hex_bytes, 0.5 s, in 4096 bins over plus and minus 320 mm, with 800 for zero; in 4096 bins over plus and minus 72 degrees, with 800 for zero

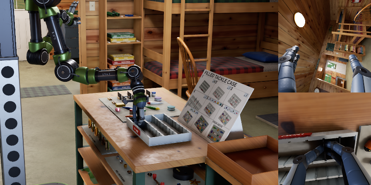R 7 682 1963, -1 100 6, -36 -6 93, 0, tips 0 -8 145, 12 6 146, -12 6 146. L -421 240 2962, 35 -29 89, 10 96 27, 126, tips 0 75 145, 12 -74 147, -12 -74 147. Base. Camera 718, 0 26 97, 100 -1 0

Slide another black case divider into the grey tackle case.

7FE8017D5800800800ED780077B82780087F827800882827800800800800800800000800800800800800800800800800800800800
